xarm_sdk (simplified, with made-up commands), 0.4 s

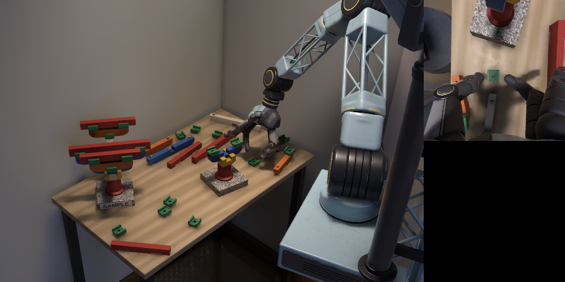R 484 -381 68, 12 33 -94, 96 -29 2, 43, tips 0 -35 175, 30 122 160, 0 32 178, -30 125 157. Camera -102 1186 1226, 36 -74 -56, -89 -45 1
arm.set_servo_cartesian([484.3, -381.2, 67.8, 178.5, -20.3, 73.7])
arm.set_gripper_position(242)
arm.move_thumb(0.0, -34.6, 175.4)
arm.move_index(30.3, 121.8, 159.6)
arm.move_middle(0.0, 32.0, 177.8)
arm.move_ring(-30.3, 124.6, 156.8)

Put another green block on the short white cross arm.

arm.set_servo_cartesian([484.3, -381.5, 52.7, 178.5, -20.2, 73.7])
arm.set_gripper_position(241)
arm.move_index(30.3, 125.6, 155.9)
arm.move_middle(0.0, 31.8, 177.8)
